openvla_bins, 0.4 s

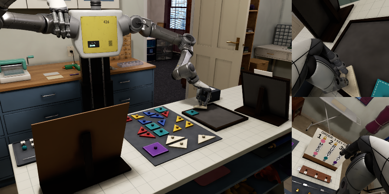R -338 -265 992, -1 93 36, 39 33 -86, 104, tips 9 -10 133, 25 112 135, 7 113 135, -11 113 131. L 348 39 1458, 0 93 36, -100 -1 2, 6, tips 16 -37 134, 26 -59 136, 6 -60 135, -11 -47 60. Base. Camera 1423, 0 -94 -35

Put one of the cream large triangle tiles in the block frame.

128 128 128 128 128 128 255 128 128 128 128 128 128 128 128 128 128 128 128 128 140 133 128 127 128 0 128 128 128 128 128 128 128 128 128 128 128 128 128 128 128
